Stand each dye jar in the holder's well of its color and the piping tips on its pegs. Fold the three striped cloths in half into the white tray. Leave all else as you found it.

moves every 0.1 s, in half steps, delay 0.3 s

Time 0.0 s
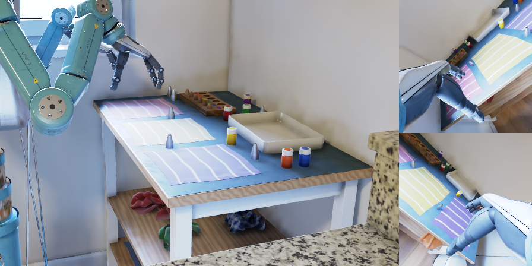C518 R462569576500600500593500537096t515488623i521606624m504606625e420574522 L422581666500600500407500463096t515512623i521394624m504394625e354586675

hold
B503497500
B510490500
B520480500
B530470500
B537463500
B540459500
B541458500
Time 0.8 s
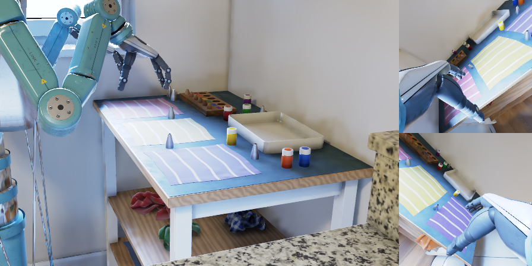C518 R472569572500600500593500537096t515488623i521606624m504606625e431574517 L432581661500600500407500463096t515512623i521394624m504394625e364586671

B540460500
B536464500
B530470500
B521479500
B511489500
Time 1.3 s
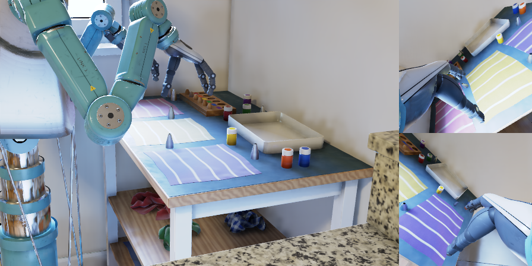C518 R501569559500600500593500537096t515488623i521606624m504606625e459574505 L461581649500600500407500463096t515512623i521394624m504394625e393586658

B503497498
B499501490
B499501479
B500500467
B500500456
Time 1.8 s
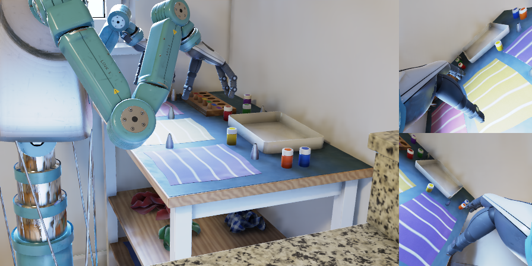C518 R508569555500600500593500536096t515488623i521606624m504606625e466574501 L469581645500600500407500464096t515512623i521394624m504394625e401586655

B500500447
B501499440
B501499434
B500500428
B500500424
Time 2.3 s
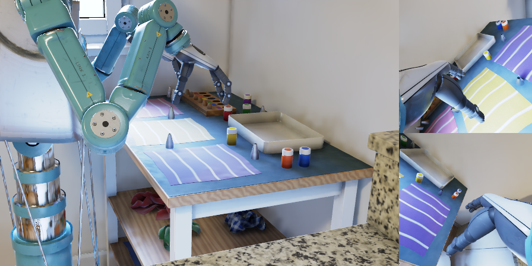C518 R502569535500600500598500519096t515488623i521606624m504606625e451574489 L479581630500600500402500481096t515512623i521394624m504394625e415586652

B500500423
B500500423
B500500424
B500500428
B500500433
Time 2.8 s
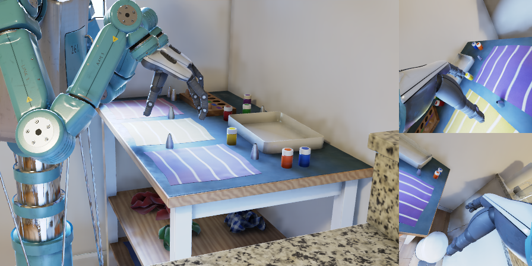C518 R486569505500600500600500490096t515488623i521606624m504606625e424574476 L491581603500600500400500510096t515512623i521394624m504394625e435586642

B500500439
B500500447
B500500457
B500500467
B500500477
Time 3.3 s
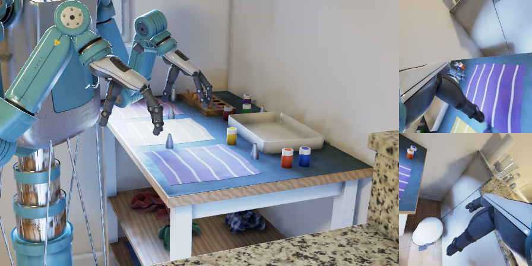C518 R467569485500600500595500468096t515488623i521606624m504606625e402574471 L494581580500600500405500532096t515512623i521394624m504394625e448586632

B500500488
hold
hold
hold
hold
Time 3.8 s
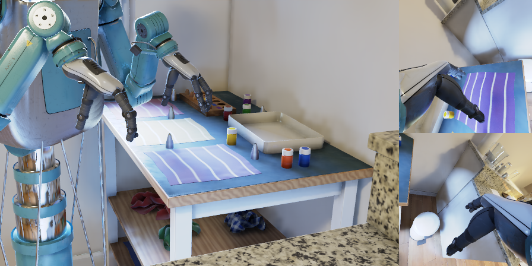C518 R458569479500600500591500459096t515488623i521606624m504606625e390574471 L494581570500600500409500541096t515512623i521394624m504394625e454586625

hold
E509500
E531500
E562500
E595499
E622499
E638499
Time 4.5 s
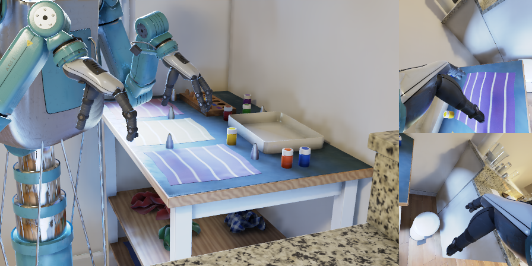C518 R458569479500600500591500459096t515488623i521606624m504606625e390574471 L494581570500600500409500541096t515512623i521394624m504394625e454586625

E642500
E633500
E612500
E581499
hold
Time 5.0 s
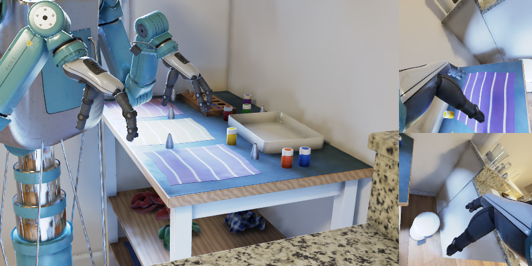C518 R458569479500600500591500459096t515488623i521606624m504606625e390574471 L494581570500600500409500541096t515512623i521394624m504394625e454586625

hold
hold
hold
hold
hold
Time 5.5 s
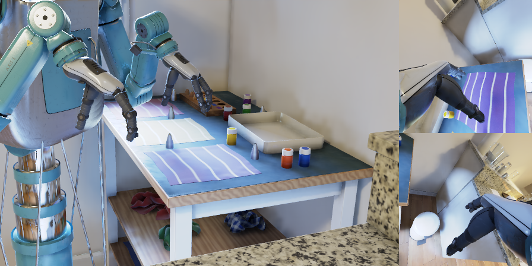C518 R458569479500600500591500459096t515488623i521606624m504606625e390574471 L494581570500600500409500541096t515512623i521394624m504394625e454586625

hold
L504500505
L509502511500498500500t500499500e510496517
L518504519500494500500t500495501i500503501m500502500e512496525
L528506531500492500500t500499501i500502501
L536508543500490500500t500499501i500502501m500503500
L545508552500488500500t500498501i500503501
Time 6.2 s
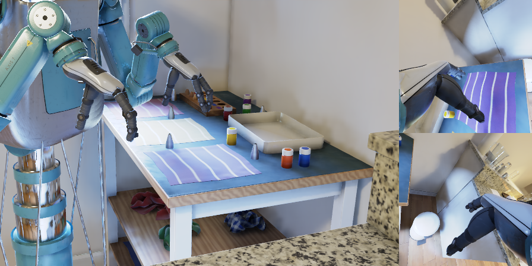C518 R458569479500600500591500459096t515488623i521606624m504606625e390574471 L496581572500600500408500540096t515511623i521394624m504394625e455585628

L551510561500486500500t500494501i500502500m500501500
L555510566500486500500t500486503i500507502m500504501
L553510572500484500500t500497500i500502500m500504500
L549510574501482498500t500500499i500499499m500505500
L545510576501482498500i500497498m500504499
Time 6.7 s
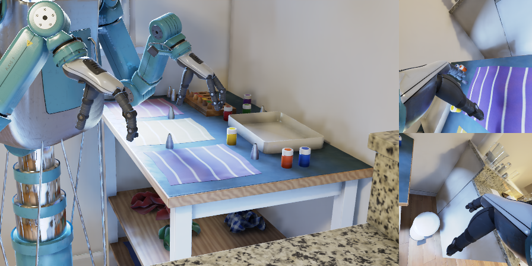C518 R458569479500600500591500459096t515488623i521606624m504606625e390574471 L507583585500600500405500530093t515506625i521400626m504397625e455584637

L541508578501482498500m500505500
L536508582500482500500t500499499i500496498m500503500
L530506585500480500500t500496500i500497498m500504500
L524506586500480500500t500491501i500497499
L521504587501480498500t500498500i500493498
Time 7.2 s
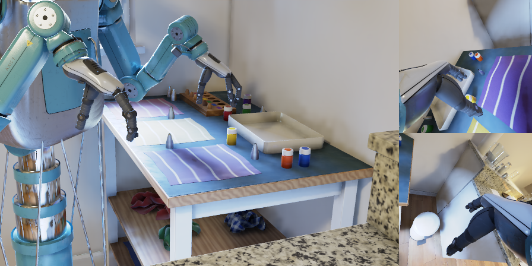C518 R458569479500600500591500459096t515488623i521606624m504606625e390574471 L519585605500600500401500515084t515503624i521405627m504404625e453583647

L516504588503478499500t500498500i500498498m500503500
L513504588502478501500t500498499i500503498m500504500
L510504589500480500500
L510504589501480498500t500496500i501508499m500504500
L510502589501480498500t500491500i500503500m500505500
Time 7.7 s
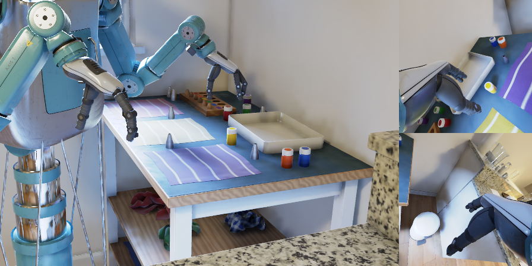C518 R458569479500600500591500459096t515488623i521606624m504606625e390574471 L524587625500600500400500498078t515498625i521403627m504408625e450581654

L510502589502478501500t500498500i500501500m500502500
L510504589502478501500t499498500i500504500m500502500
L510506589501480498500t500494500i500507500m500503500
L508510585501480498500t500498500i500501500m500502500
L509516580500480500500t500498500i500504500m500503500
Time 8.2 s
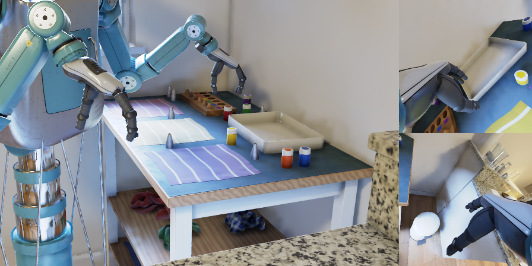C518 R458569479500600500591500459096t515488623i521606624m504606625e390574471 L527588651500600500403499477063t516491624i521411625m504414625e445579662

L509524573502482501500t500496500i500504500
L505532564503484499500t500499500i500502500
L503534550501486498500t500498500i500501500
L503532536500488500500t500501500i500501500m500502500
L502524523
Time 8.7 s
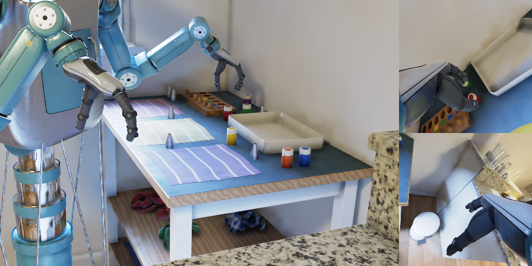C518 R458569479500600500591500459096t515488623i521606624m504606625e390574471 L530592672500600500408500461053t515486624i521419625m504418625e443578664

L501514513501496498500
L501506506
hold
hold
L501506498
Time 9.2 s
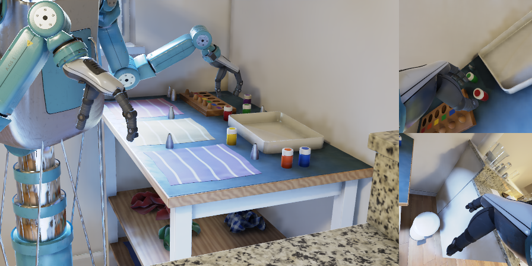C518 R458569479500600500591500459096t515488623i521606624m504606625e390574471 L530598679500600500411500454052t515486624i521419626m504420625e442579664

L501512498
L504522498t500495500i500503500m500502500
L506528499t500499500i500502500
L504532498t500495500i500503500
L502532497t499500500i500501500m500501500
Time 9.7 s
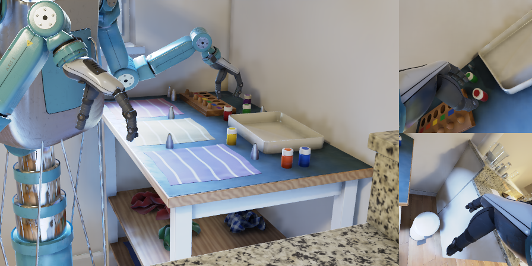C518 R458569479500600500591500459096t515488623i521606624m504606625e390574471 L531601679500600500411500454051t515486624i521420626m504420625e441579663

L501532498
L500528500t500501500i500501500
L500522500m500501500
L500516500
hold
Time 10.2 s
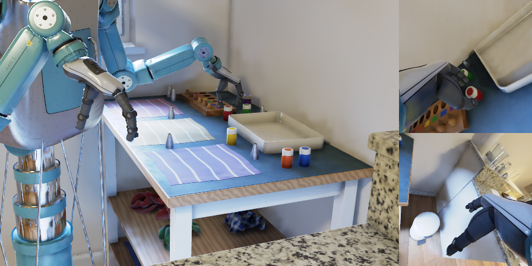C518 R458569479500600500591500459096t515488623i521606624m504606625e390574471 L531609679500600500411500454047t515484624i521422626m504422625e440580661

hold
hold
L500500500
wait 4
Lt500495500i500505500m500505500
hold
Lt500495500i500506500m500505500
Lt500496500i500506500m500505500
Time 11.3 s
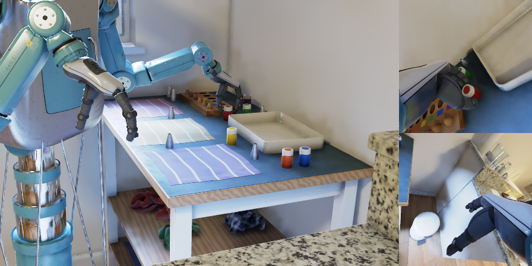C518 R458569479500600500591500459096t515488623i521606624m504606625e390574471 L531611679500600500411500454046t515484624i521423626m504423625e439581660

Lt500496500i500506500m500505500
Lt500496500i500506500m500505500
Lt500495500i500506500m500505500
Lt500495500i500506500m500505500
Lt500500499i500501500m500505500
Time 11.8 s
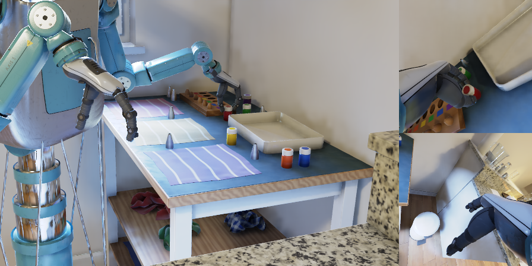C518 R458569479500600500591500459096t515488623i521606624m504606625e390574471 L531611679500600500411500454028t515476625i521434626m505432625e439581660

Lt500498499i500503499m499500500
Lt500493498i500506498m500500499
Lt501488498i500508498m500501499
Lt501488498i500508498m500503499
hold
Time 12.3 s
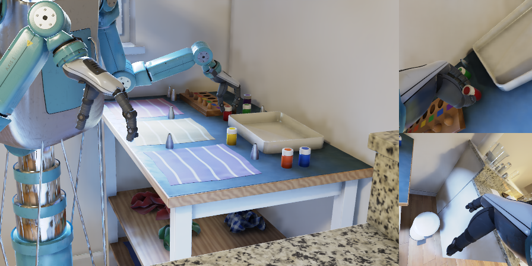C518 R458569479500600500591500459096t515488623i521606624m504606625e390574471 L531611679500600500411500454025t515476624i521436626m504435625e439581660

hold
Lt501489498
Li499508498
hold
Lt501488497i499509497
hold
L500494500
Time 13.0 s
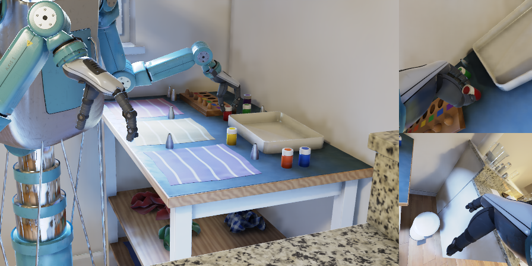C518 R458569479500600500591500459096t515488623i521606624m504606625e390574471 L531611679500600500411500454023t515474625i521436626m504436625e439581660

L500486500
L500470500
L499458502
L498444511
L494440523499498502500
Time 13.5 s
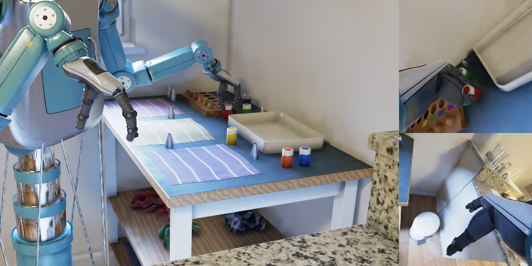C518 R458569479500600500591500459096t515488623i521606624m504606625e390574471 L531608679500600500411500454023t515474624i521436626m504436625e440580661

L488454547499496502500
L483476573500496500500
L478492586500494500500
L476496590500494500500
L475500591502494501500
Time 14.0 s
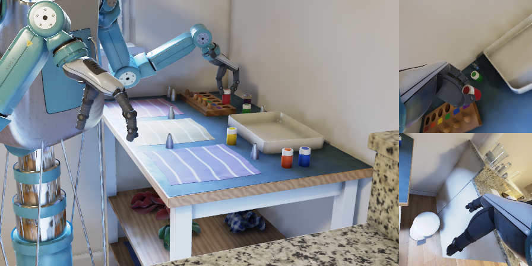C518 R458569479500600500591500459096t515488623i521606624m504606625e390574471 L529596688500600500412500452023t515474624i521436626m504436625e442577667

L476500593502494501500
L476500593500494500500
L475500591501494498500
L475500591503494499500
L475498591502494501500
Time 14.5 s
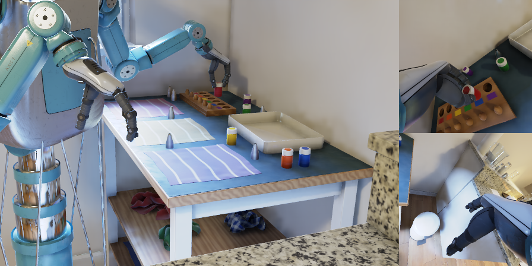C518 R458569479500600500591500459096t515488623i521606624m504606625e390574471 L523596712500600499415499448023t515474624i521436626m504436625e439572674

L476498590500494500500
L476500590500494500500
L475500591502494501500t502488498m500503499
L476500590503494499500
L479506582501494498500
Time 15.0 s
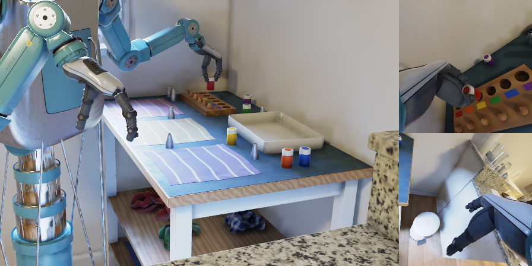C518 R458569479500600500591500459096t515488623i521606624m504606625e390574471 L516596736500600499418499443023t515474624i521436626m504436625e441564681

L480512573500494500500
L487524552502496501500
L494534527
L499532509
L501522503
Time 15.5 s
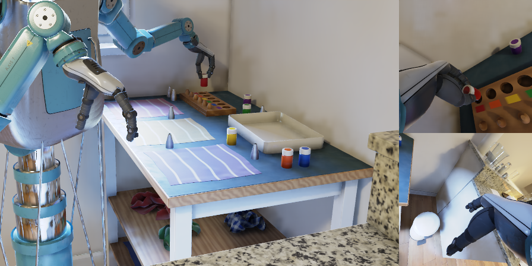C518 R458569479500600500591500459096t515488623i521606624m504606625e390574471 L511598756500600499420499440023t515474625i521436626m504436625e446554688

L500512500
hold
hold
hold
hold
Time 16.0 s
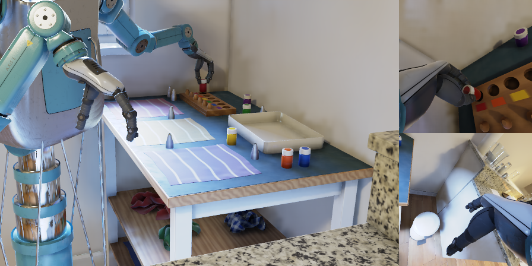C518 R458569479500600500591500459096t515488623i521606624m504606625e390574471 L511604758500600500420500440023t515474625i521436626m504436625e447554688

L500504500
L498510499
L498512499
L500514500
L500514500
L500512500
L500512500
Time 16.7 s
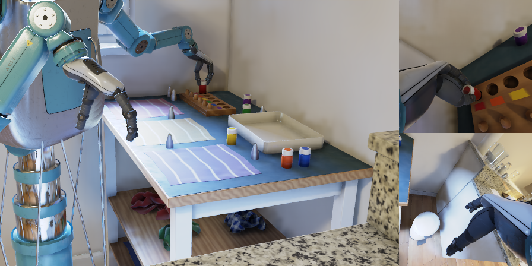C518 R458569479500600500591500459096t515488623i521606624m504606625e390574471 L510606757500600500420500440023t515474625i521436626m504436625e448555687

L500510500
hold
hold
L500500500
hold
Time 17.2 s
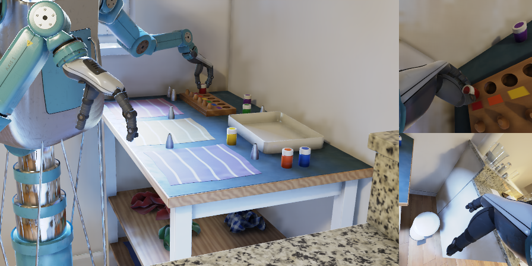C518 R458569479500600500591500459096t515488623i521606624m504606625e390574471 L510609757500600500420500440023t515474625i521436626m504436625e448555687

hold
Lt501494498i500504499m500502499
Lt500501500i500501500m500501500
Li500499500m500499500
Lt500501500i500498500m500498500
Lt500501500i500498500m500497500
Lt500502500i500497500m500497500
Lt500507500i500491500m500492500
